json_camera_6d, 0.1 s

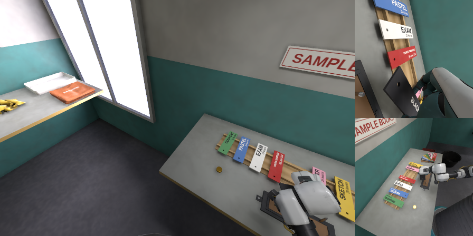R 485 287 540, 54 72 44, 25 -64 73, 30, tips 15 14 124, 15 73 125, 6 45 63, -10 42 56, -22 42 51. Base. Camera 662, 0 -77 -64
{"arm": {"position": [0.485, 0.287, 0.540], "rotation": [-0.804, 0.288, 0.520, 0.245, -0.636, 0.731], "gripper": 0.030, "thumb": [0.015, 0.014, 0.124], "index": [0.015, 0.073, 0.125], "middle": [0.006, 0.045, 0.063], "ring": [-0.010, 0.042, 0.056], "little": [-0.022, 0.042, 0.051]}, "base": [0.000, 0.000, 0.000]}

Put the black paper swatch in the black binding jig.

{"arm": {"position": [0.467, 0.304, 0.520], "rotation": [-0.746, 0.215, 0.631, 0.410, -0.598, 0.689], "gripper": 0.015, "thumb": [0.016, 0.032, 0.121], "index": [0.017, 0.055, 0.121], "middle": [0.006, 0.045, 0.063], "ring": [-0.011, 0.043, 0.056], "little": [-0.021, 0.041, 0.051]}, "base": [0.000, 0.000, 0.000]}
